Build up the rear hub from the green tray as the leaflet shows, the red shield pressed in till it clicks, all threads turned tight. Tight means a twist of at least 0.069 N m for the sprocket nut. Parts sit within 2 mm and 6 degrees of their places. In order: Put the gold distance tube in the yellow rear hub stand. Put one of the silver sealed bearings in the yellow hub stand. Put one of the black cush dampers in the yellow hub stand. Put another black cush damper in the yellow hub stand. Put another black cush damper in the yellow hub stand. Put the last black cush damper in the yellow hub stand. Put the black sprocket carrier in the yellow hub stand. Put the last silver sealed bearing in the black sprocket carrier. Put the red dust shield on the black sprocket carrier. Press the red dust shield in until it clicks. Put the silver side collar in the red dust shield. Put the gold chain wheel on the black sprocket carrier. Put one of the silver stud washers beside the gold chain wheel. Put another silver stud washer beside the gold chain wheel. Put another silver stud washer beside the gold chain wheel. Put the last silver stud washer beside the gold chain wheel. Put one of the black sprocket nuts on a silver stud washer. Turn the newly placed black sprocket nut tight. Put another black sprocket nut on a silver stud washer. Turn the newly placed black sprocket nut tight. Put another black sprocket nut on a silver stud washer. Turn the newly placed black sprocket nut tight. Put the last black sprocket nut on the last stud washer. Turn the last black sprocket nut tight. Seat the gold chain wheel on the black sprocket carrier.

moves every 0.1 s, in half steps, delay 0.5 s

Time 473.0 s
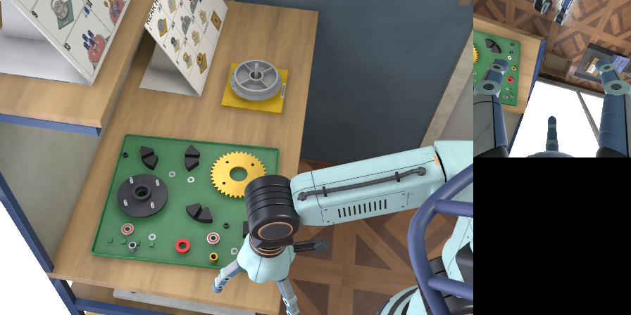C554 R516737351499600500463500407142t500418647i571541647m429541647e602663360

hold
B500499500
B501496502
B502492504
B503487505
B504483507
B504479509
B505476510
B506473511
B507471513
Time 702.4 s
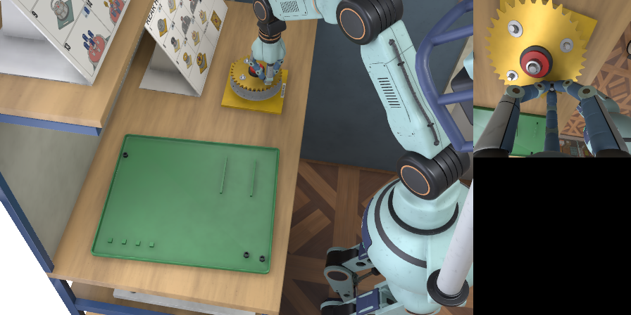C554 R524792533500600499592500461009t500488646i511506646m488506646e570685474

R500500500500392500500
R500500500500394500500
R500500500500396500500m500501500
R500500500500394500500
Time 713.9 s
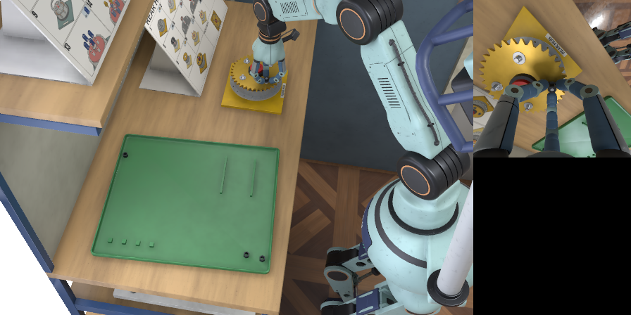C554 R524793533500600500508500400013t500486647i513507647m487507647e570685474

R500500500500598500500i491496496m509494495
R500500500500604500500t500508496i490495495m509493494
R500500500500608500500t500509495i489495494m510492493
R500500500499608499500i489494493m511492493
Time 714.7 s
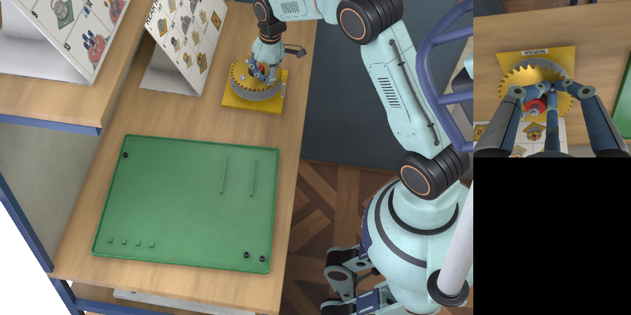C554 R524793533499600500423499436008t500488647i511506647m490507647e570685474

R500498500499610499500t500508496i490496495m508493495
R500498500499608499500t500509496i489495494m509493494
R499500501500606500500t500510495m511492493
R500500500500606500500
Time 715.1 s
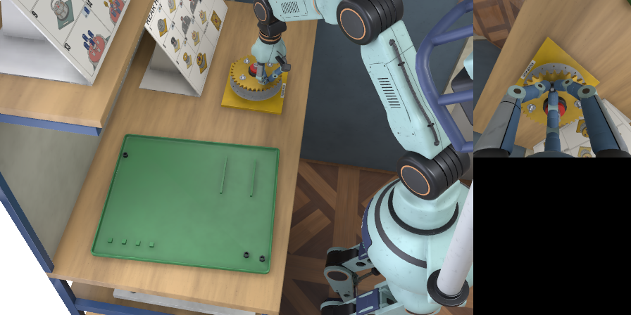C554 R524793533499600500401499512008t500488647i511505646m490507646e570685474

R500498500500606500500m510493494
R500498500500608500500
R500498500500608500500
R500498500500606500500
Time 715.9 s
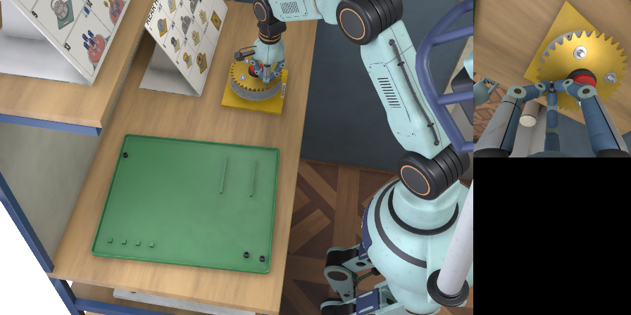C554 R524793533499600500520500598008t500488647i511506646m489506647e570685474

R500498500500606500500t500510496i490495495m511493494
R500498500500608500500t500510495i490494494
R500498500501602499500m511493493
R500498500501564499500m511492493
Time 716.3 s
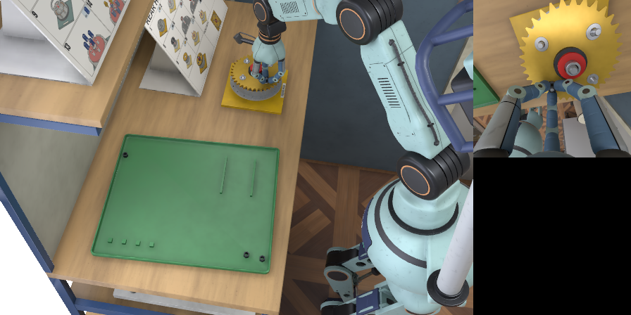C554 R524793533500600500585501553008t500488647i511506646m489506647e570685474

R500498500500522500500
Rt500508496i491495495m509493494
Rt500507497i493496496m508494495
R500498500500498500500t500505498i495497497m506495497
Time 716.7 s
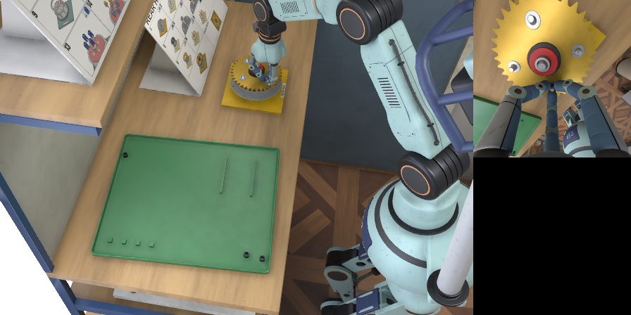C554 R524793533499600500597501475008t500488647i510506646m489506647e570685474

R500494500500496500500t500502499i498499499m502498499
R500492500500490500500t500499500i501500500m499500500
R500490500500472500500t500497500i502501500m498501500
R501492499500450500500t500496500i503502500m497502500
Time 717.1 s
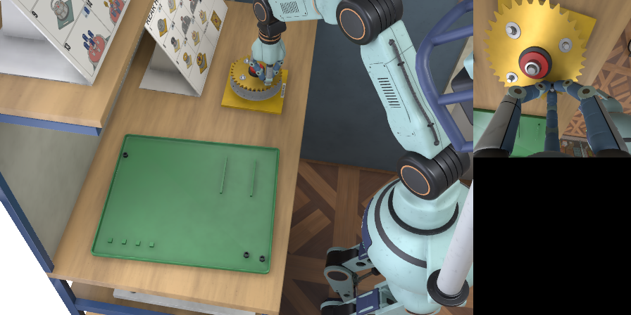C554 R524793533499600500590500457008t500489647i511506646m489506647e570685474

R501498499500426500500m498502500
R500500500500410500500i501501500
R500500500500402500500t500499499m500500499
R500502500500402500500
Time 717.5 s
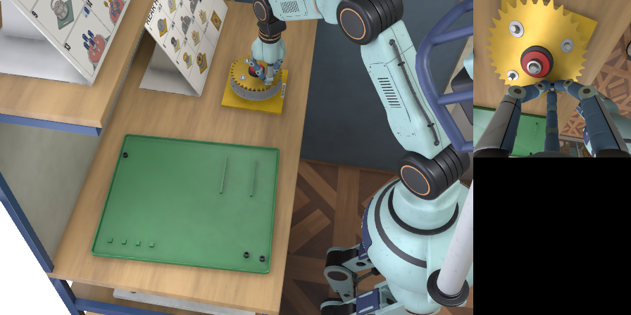C554 R524792533499600500593501463011t500487647i512507647m487507647e570685474

R500502500500400500500
R500500500500400500500
R500500500500400500500i501500500
R500500500500400500500
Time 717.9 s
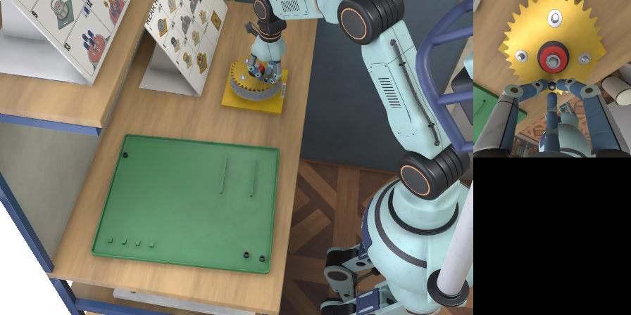C554 R524791533499600500598500521017t500484647i514508647m485508647e570685473

R500500500499398501500
R500500500499402501500
R500500500500402500500
R500500500500400500500
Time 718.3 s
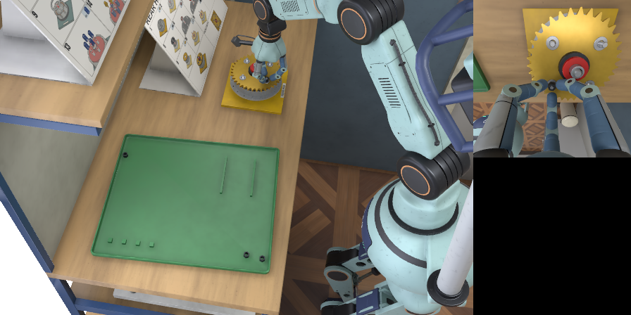C554 R524791533500600500556500583016t500483646i514508647m486508646e570685473

R500500500500400500500
R500500500500400500500
R500500500500402500500
R500500500500398500500
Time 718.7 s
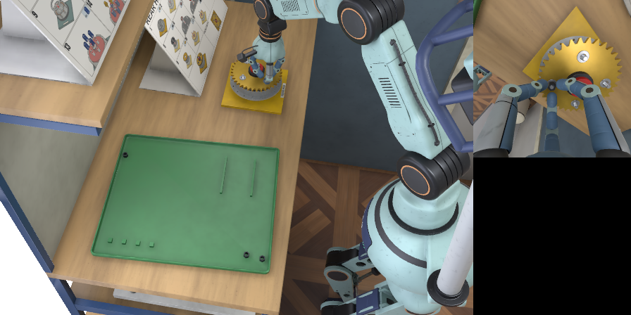C554 R524791533499600500484500599017t500483646i515508647m486508646e570685473

R500500500500400500500
R500500500500402500500
R500500500500400500500
R500500500500404500500
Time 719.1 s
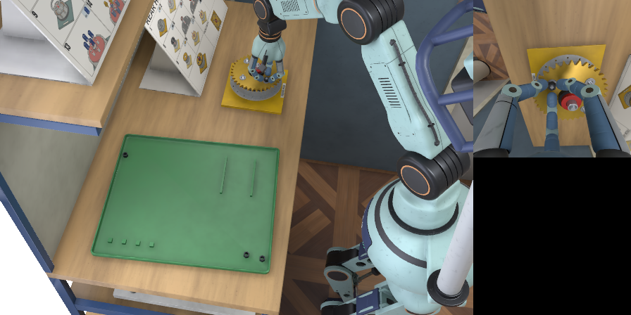C554 R524791533499600500420500560017t500483646i515508647m486508646e570685473

R500502500500426500500
R500504500500454500500
R500508500500478500500
R500508500
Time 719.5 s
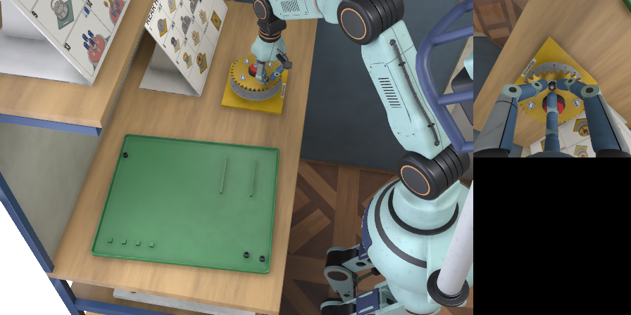C554 R524791533500600500401500488017t500483646i515508647m486508646e570685473

R500506500
hold
hold
hold
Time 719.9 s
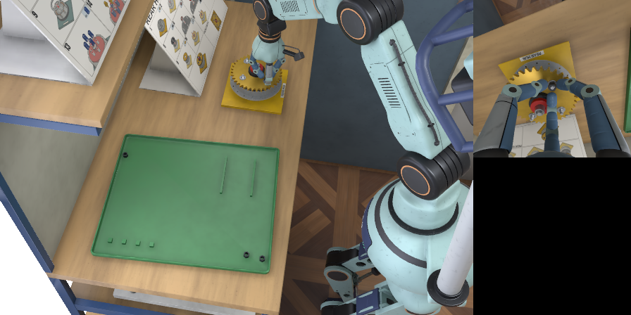C554 R524792533500600500417500444017t500483646i515508647m486508646e570685474

R500500500500502500500t500504500i496498500m504498500
R500500500500504500500
R500500500500510500500t500504500i496498500
R500500500500520500500t500504500i495497500m502499500
R500500500500538500500t500504498i494497497m506497497
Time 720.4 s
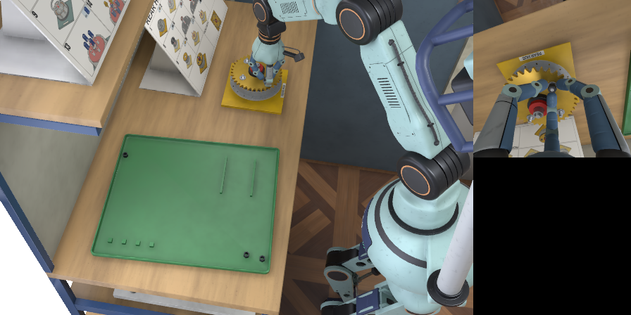C554 R524793533500600500418500443017t500483646i515508647m486508646e569686474

R500500500500558500500t500512493i483491489m517490489
R500500500500580500500t500516490i479489484m520487485
R500500500500598500500i480489486m518487487
R500500500500606500500t500517490i478489484m519484485
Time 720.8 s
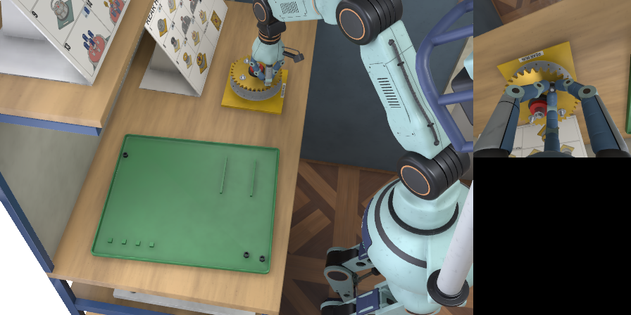C554 R524793533500600500415500448011t500487647i512507647m488507647e569685474

R500500500499608499500t500520488i475488482m520482483
R500500500499610499500
R500498500500608500500t500521487i473487480m523482481
R500498500500610500500
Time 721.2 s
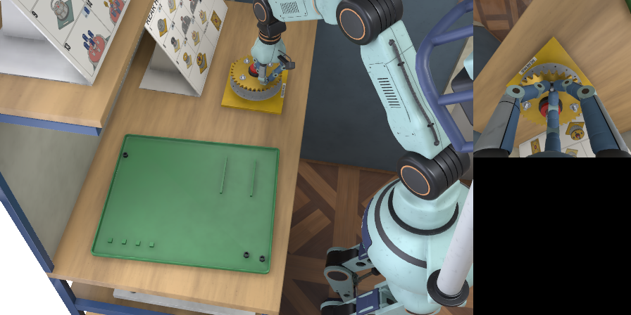C554 R524793533499600500400499496007t500488646i511505646m492508645e570685474

R500498500500606500500
R500498500500606500500
R500498500500608500500
R500498500500606500500
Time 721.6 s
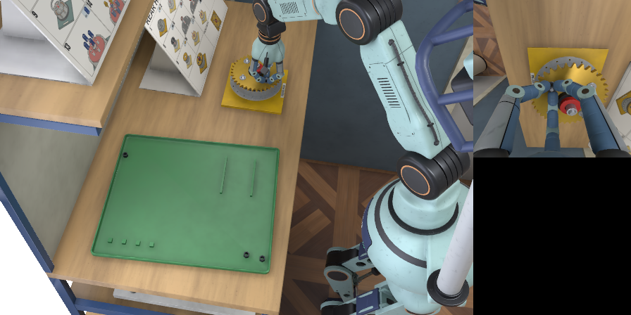C554 R524793533500600500429500570007t500488646i510505646m491506645e569685474

R501498499500610500500
R501500499500608500500i473489480m524481480
R500500500499610499500
R500498500499608499500
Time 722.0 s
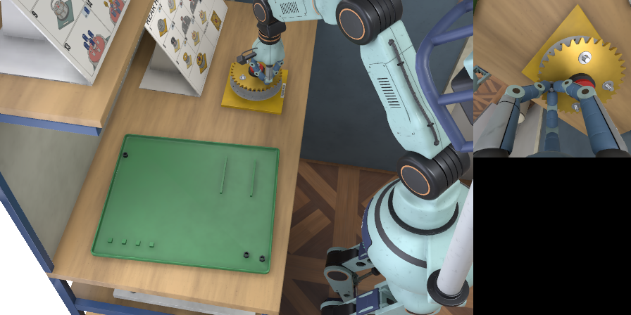C554 R524793533500600500502500600006t500488646i509505646m490506645e569686474

R500498500500606500500
R499498499500608500500
R499498499500610500500
R500498500500608500500
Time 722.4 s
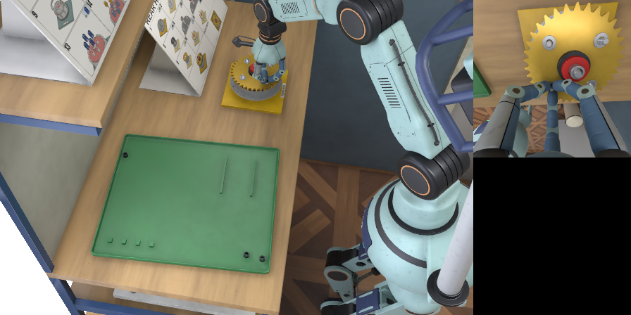C554 R524793533499600501575500566006t500488646i510505646m490506646e570685474

R500498500500600500500m522480480
R500498500500564500500
Ri471492480m520476480
hold
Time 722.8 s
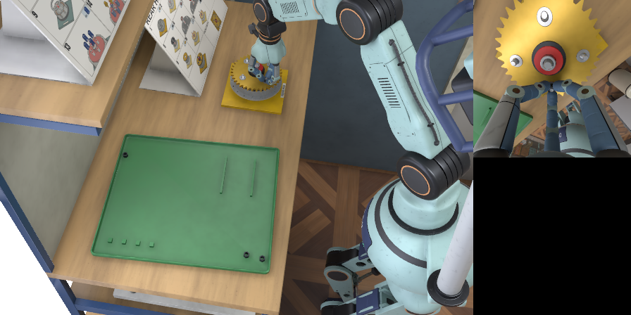C554 R524793533500600500599500489007t500488646i510504646m491506646e570685474

Rt500522486i471494481m519474480
R500498500500498500500t500517490i480492487m518481484
R500498500500486500500t500506497i492499496m506493496
R499496499500470500500t500498500i503501501m501501499
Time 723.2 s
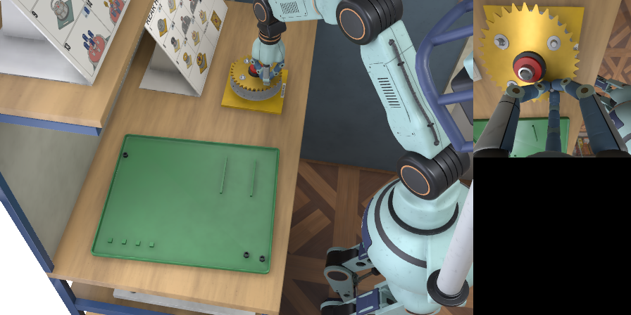C554 R524793533499600500577500437007t500488646i511501645m493509645e570685474

R499492499500456500500t500497500i505502501m500502499
R499486499500448500500
R500482500500452500500
R500484500500462500500i502503500m498499500
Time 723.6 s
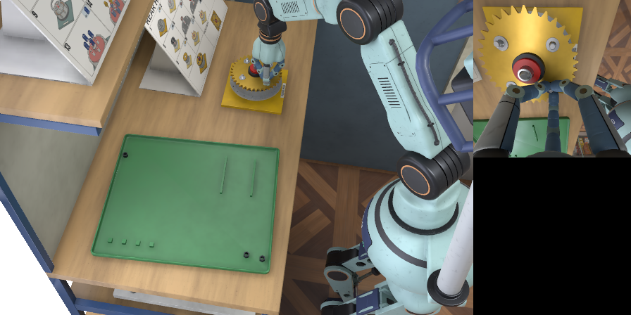C554 R524793533499600500579500438006t500488646i508500644m491509646e570685474

R500490500500480500500t500499501i502504501m497498501
R500498500500494500500i501505501m496498501
R500500500
hold
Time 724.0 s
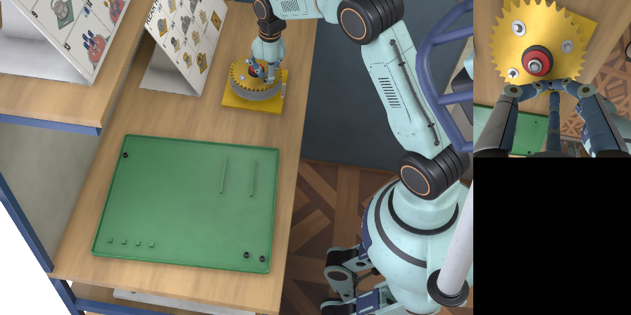C554 R524791533500600500594500467012t500485646i512502645m491511645e570685473

hold
Rm499500500
R500502500
hold
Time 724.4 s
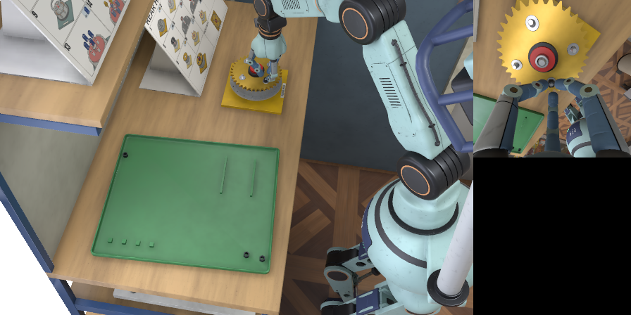C554 R524789533500600500598500480015t500484647i514506646m488509646e571684473

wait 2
R499492487500496500500t500498500i502502501m498500501
R496486469500488500500
R494490442500478500500m499500500
R490496416500468500500
R486498390500458500500
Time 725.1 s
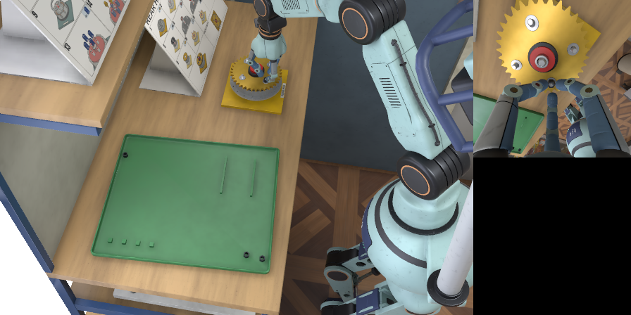C554 R524789533500600500598500480016t500484647i514507646m486509646e570684473

R485498374500448500500
R486500366500442500500
R483500366497440500500
R484500367497440500500
